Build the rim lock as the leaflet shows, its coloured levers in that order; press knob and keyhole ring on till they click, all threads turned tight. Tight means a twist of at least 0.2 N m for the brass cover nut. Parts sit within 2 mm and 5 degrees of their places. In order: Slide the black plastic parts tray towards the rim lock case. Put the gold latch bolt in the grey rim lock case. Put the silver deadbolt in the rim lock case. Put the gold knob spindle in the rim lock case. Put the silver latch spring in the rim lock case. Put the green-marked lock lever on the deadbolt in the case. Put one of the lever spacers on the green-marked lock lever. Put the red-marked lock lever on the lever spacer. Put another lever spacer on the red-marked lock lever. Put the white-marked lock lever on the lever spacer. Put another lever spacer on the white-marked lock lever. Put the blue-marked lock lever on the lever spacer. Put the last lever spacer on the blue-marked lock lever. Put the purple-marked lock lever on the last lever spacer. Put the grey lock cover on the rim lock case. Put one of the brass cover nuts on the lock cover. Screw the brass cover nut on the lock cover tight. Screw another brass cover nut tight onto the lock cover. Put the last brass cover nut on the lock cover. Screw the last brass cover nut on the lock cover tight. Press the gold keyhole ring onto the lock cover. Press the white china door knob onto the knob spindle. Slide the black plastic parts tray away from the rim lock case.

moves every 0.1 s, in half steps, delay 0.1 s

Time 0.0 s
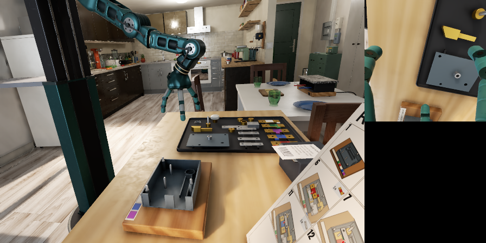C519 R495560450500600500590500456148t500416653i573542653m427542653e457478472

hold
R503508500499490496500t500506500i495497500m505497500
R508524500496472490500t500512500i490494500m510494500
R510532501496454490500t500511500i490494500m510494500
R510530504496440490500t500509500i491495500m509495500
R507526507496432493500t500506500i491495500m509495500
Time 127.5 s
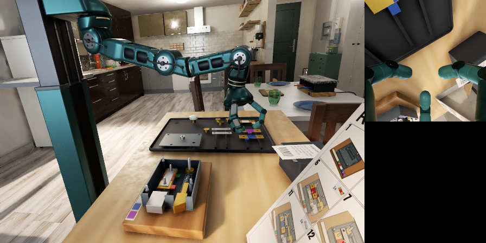C519 R551571414519587455550452428045t500469636i527516636m473515636e488512453

R536508560492428511500
R534506560492430511500
R528506560493430513500
R524506562493430516500
R521506562493430516500
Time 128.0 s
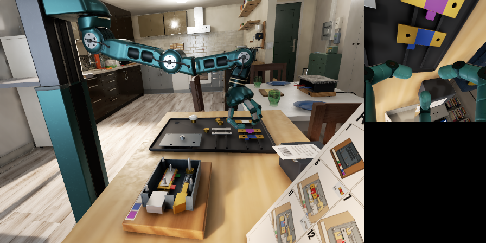C519 R560573430535588468588457479045t500469636i527516636m473515636e492512463

R519504563493430516500
R515504565492430517500
R510504565492432517500
R508504564493432519500
R507506562493430519500
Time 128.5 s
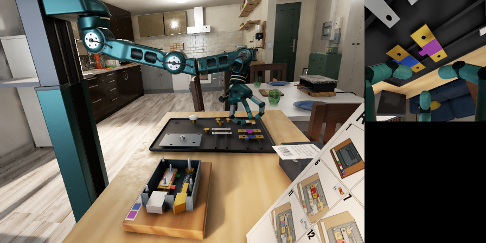C519 R564574448536592486588472540045t500469636i527516636m473515636e493515473

R504504562493430519500
R500504561493430519500
R498504559492432517500
R498504557492432517500
R497506555492430520500
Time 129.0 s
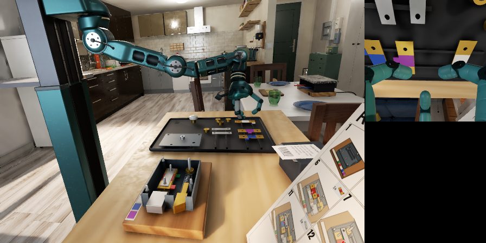C519 R564575464524597499549489587045t500469636i527516636m473515636e492520483

R495506554492430520500
R494508550492432517500
R492508545492434517500
R492508540493438516500
R493510533495446514500
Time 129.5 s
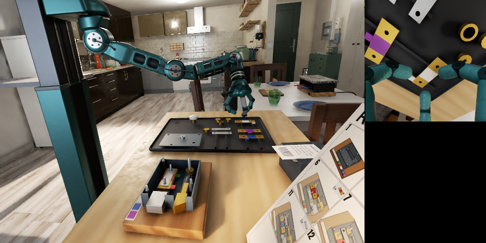C519 R562577477507600502490499599045t500469636i527516636m473515636e490525490

R495512526495456511500
R497510517497468509500
R497506509499482504500
hold
hold
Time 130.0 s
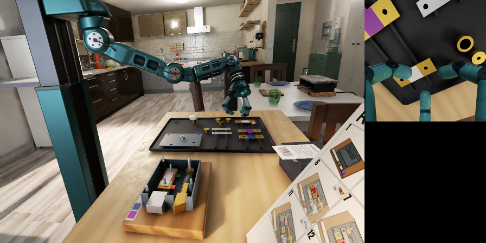C519 R560579481500600500465500594045t500469636i527516636m473515636e489527492

hold
R501520501
R501540501
R500542500
R500532500
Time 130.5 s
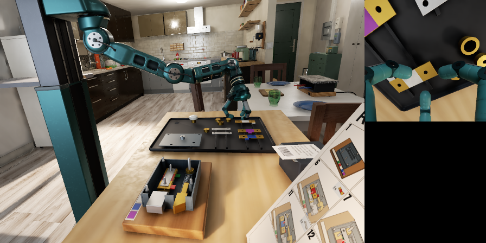C519 R561585481500600500465500594045t500469636i527516636m473515636e489527492

R500522500
R500514500
hold
hold
Rt500501500i498499500m502499500
Rt500503500i496498500m504498500
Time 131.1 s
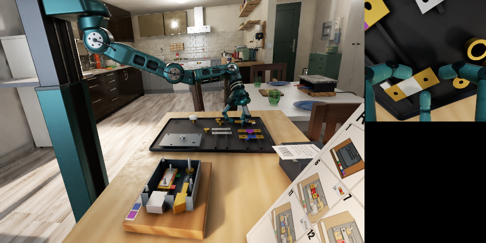C519 R561588481500600500466500594045t500469636i527515636m474515636e489527492

R500502500
Rt500505500i496498500m503498501
Ri496498500m503498501
Rt500504501i496498500m504498501
Rt500498500i496498500m499500500
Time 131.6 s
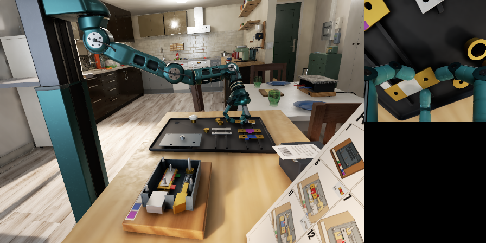C519 R561588481501600500466500594035t500473637i521512636m477513637e489527492

Ri496498500
Rt500502498i498499498m504498498
Rt500505499i497498498m506497498
hold
R500496500t500505498i497498498m506496497
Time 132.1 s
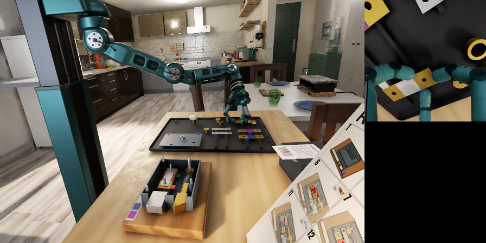C519 R561588481501600500466500594032t500473637i518510635m478513636e489527492

R500488500m507496497
R500478500t500506497i496498498m508495496
R500468500
R500458500t500507496i495497498m510495494
R500450500
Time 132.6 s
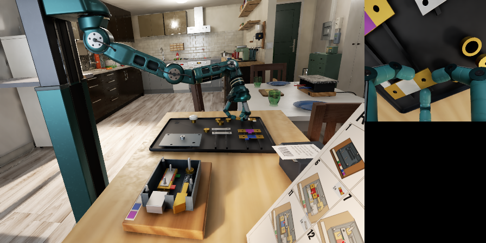C519 R561582481500600500466500594032t500473637i517510635m478513637e489527492

R500466500t500508496i494497497m511494493
hold
Rt500509495i493496496m512493492
Rt500510494m513492491
R500498500503504500500
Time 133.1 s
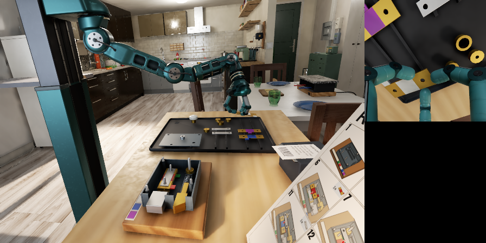C519 R561578481500600500466500594030t500473637i516509634m478513637e489527492

R503496503506518497500t500511493i493496496m514491490
R507492507508534491500
R510490513513548487500t500512492m515491489
R513488518517558486500
R514488520520564486500
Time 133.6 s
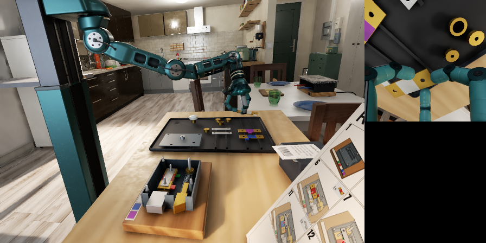C519 R563576484510599508499492600030t500473637i516509634m478513637e491522492

R516488521518568484500
R515488522518568484500
R516488524520568486500
R517486525520568486500
R516486527518568487500
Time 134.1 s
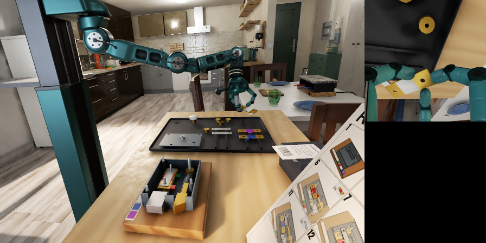C519 R568573490531594512554472579030t500473637i516509634m478513637e494514492

R515488528518568487500i493497497m515490489
R513488529518568490500
R510488530520568491500
R508488527518568493500m515490489
R503492525517568494500m515490489
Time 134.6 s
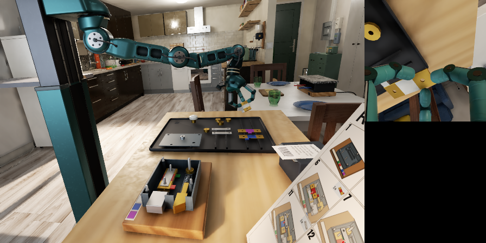C519 R571570497544590503586456527030t500473637i516509635m478513637e495510494

R500490528517568497500m515490489
R495492528518568501500m515489489
R489492526518568504500i494497497m515489489
R485492524519568507500i494497497m515489489
R482492522519568510500i494497497m515489489
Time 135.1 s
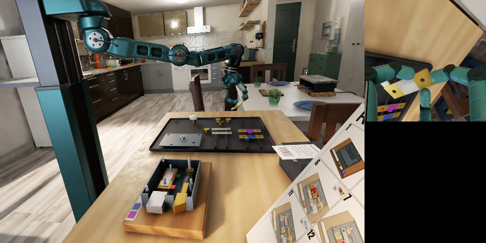C519 R569568504541591489584458465030t500473637i516509635m478513637e495509496

R478492520520568511500i494497497m515489489
R475494520520568514500t500513491i494497497m515489488
R472494517519566515500i494497497m515489488
R473492516519566515500i494497497m515489488
R472494515520566517500i494497497m515489489
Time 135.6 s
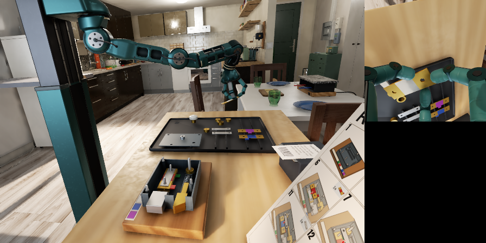C519 R562566510521597486549477416030t500473637i516509636m478513637e494514495

R472494515522566518500i494497497m515489489
R471494513520566519500i494497497m515489489
R470496510520564519500i494497497m515489489
R475496509519558518500i494497497m515489489
R480496506517550517500i494498497m515489488
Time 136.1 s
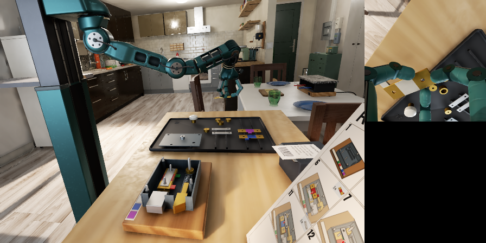C519 R555565514499600499495499400030t500473637i516509636m478513637e490523492

R485496505514540514500i494498497m515489488
R489498503510532510500i494498497m514488488
R493500502506518506500i494498497m514488488
Ri494498497m514488488
Ri494498497m514488488
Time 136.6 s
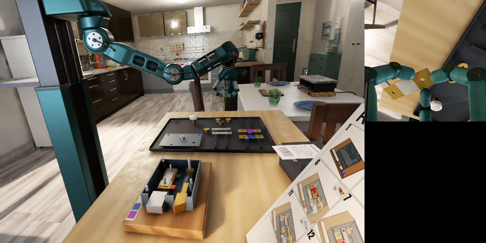C519 R552564515492599508472505404030t500473637i516509636m478513636e488528490

Ri495498497m514488488
Ri495498497m514488488 B499500499
Rm514488488 B494500492
Ri495498498m514488489 B483500479
Ri495498498m514488489 B471501463
R493494496i495498498m514488489 B460502449
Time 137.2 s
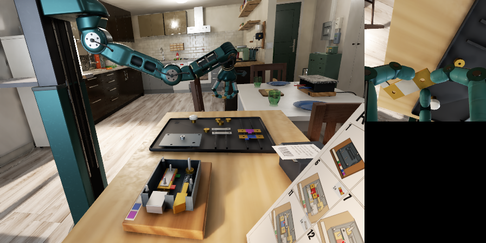C519 R547565507492599508467505406030t500473637i516509636m478513637e482528485

R494492494500502500500i495498498m514488489 B451503438
Ri495498498m514488489 B445504431
R497498500i495498498m514488489 B442504427
R499500501i495498497m514488488 B441504427
Ri495498497m514488488 B442504429
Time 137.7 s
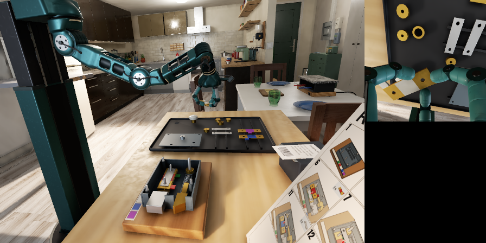C519 R518564470494599510443505418030t500473637i516509636m478513637e450527466

Ri495499498m514488489 B446504433
Ri496499498m514488489 B453503442
Ri496499498m514488489 B462502455
Ri496499498m514488489 B473501469
R506504503i496499498m514488489 B486501484
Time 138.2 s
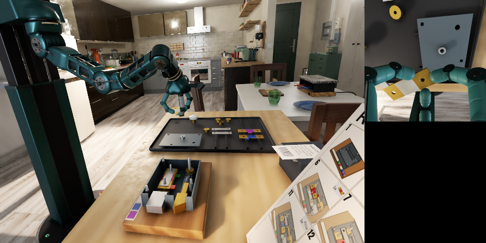C519 R489564448497599511428505430030t500473637i516509636m478513637e422527458

Ri496499498m514488489 B499501492
R507504501i496499498m514488489 B510500485
R506504497i496499498m514488489 B521500468
Ri496499498m514488489 B531499452
Ri496499498m514488489 B540498439
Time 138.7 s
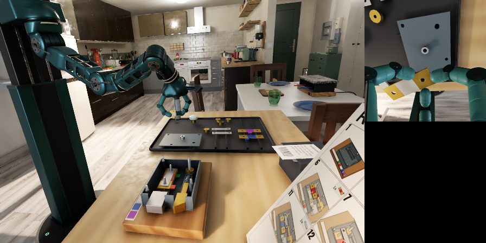C519 R490564433497599511423505437030t500473637i516509636m478513637e424527447

R501502493i496499498m514487488 B545498431
R500500494i496499498m514487488 B548497428
Ri496499499m514487489 B547497427
R497498500i496499499m514487489 B545497431
Ri497499499m514487489 B539498441
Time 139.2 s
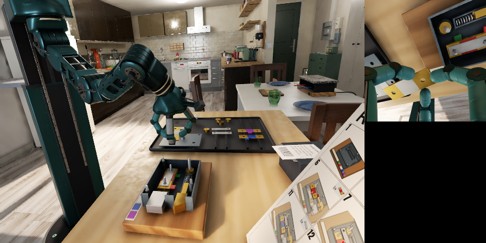C519 R488564380500599511409505458030t500473637i516509637m478513637e427527412

Ri497499498m514487489 B531498453
Ri497499498m514487489 B521499468
R499496507i497499498m514487489 B510499485
R502496510i497500499m514487489
R502496507i497500499m514487489
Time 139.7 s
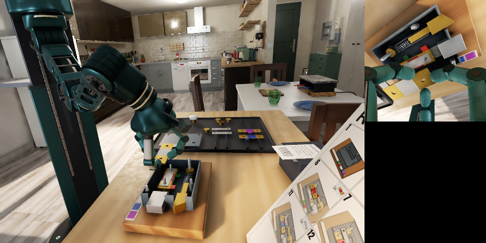C519 R482564360501599512405505468030t500473637i516509637m478513637e426527398

Ri497500499m514487489
R500500497i497500499m514487489
Ri497500499m514487489
Ri497500499m514487489
Ri497500499m514487489
